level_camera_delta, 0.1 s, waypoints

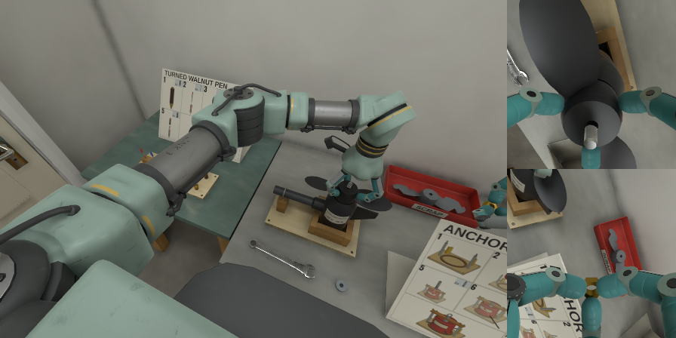R 426 354 223, 2 78 62, 93 -24 27, 11, tips 0 -14 132, 12 7 132, -12 7 132. L 250 493 365, -1 100 0, 23 0 97, 54, tips 0 36 140, 30 -18 138, -29 -17 137. Base. Head 25 48. Camera 697, 0 75 67, 100 0 0

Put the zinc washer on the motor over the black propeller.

R500500500500500500489t500504497i496499497m504494496 L500453490500500500502t500501499i501500500m498499501 B500500501 E495499
